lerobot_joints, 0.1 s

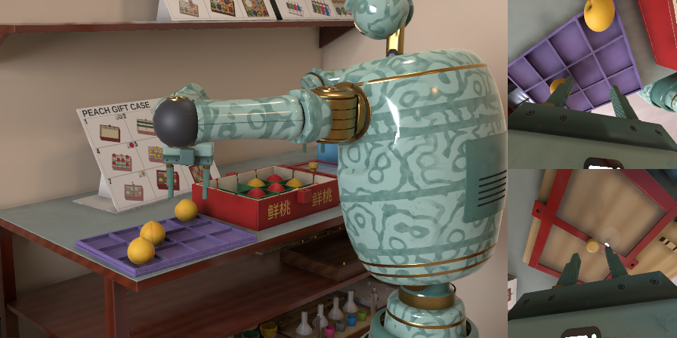R joints 112 41 -109 68 -108 96 -139, 626 -332 98, 0 0 -100, -71 -70 0, 46. L joints 106 74 -93 123 121 -105 38, 437 334 113, 5 0 -100, -69 -72 -3, 68. Torso joints 224. Base. Camera -762 1310 523, 69 -69 -22, -70 -71 0
{"right_j1.pos": 111.8, "right_j2.pos": 41.0, "right_j3.pos": -109.0, "right_j4.pos": 67.7, "right_j5.pos": -107.9, "right_j6.pos": 96.0, "right_j7.pos": -138.7, "right_grip.pos": 42, "left_j1.pos": 106.2, "left_j2.pos": 74.1, "left_j3.pos": -93.3, "left_j4.pos": 123.4, "left_j5.pos": 121.4, "left_j6.pos": -105.2, "left_j7.pos": 38.4, "left_grip.pos": 62, "t1.pos": 223.9, "forward.pos": 0.0, "left.pos": 0.0, "turn_left.pos": 0.0}

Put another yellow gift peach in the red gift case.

{"right_j1.pos": 111.9, "right_j2.pos": 41.0, "right_j3.pos": -109.0, "right_j4.pos": 67.8, "right_j5.pos": -108.0, "right_j6.pos": 96.0, "right_j7.pos": -138.6, "right_grip.pos": 42, "left_j1.pos": 104.0, "left_j2.pos": 80.7, "left_j3.pos": -91.7, "left_j4.pos": 119.1, "left_j5.pos": 119.4, "left_j6.pos": -103.5, "left_j7.pos": 26.9, "left_grip.pos": 62, "t1.pos": 223.9, "forward.pos": -0.1, "left.pos": 0.0, "turn_left.pos": 0.0}
